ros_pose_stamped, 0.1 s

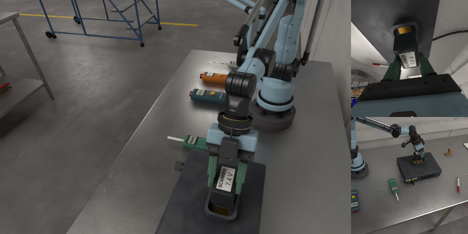R 387 261 1030, 29 29 -91, -71 70 0, 48. Camera 587 515 1491, -28 -71 -65, -91 42 -7
pose: {position: {x: 0.3866, y: 0.2606, z: 1.0302}, orientation: {x: -0.376, y: 0.902, z: 0.081, w: 0.197}}
gripper: {position: 0.0475}

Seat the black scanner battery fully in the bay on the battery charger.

pose: {position: {x: 0.3876, y: 0.2610, z: 1.0272}, orientation: {x: -0.376, y: 0.902, z: 0.081, w: 0.197}}
gripper: {position: 0.0376}
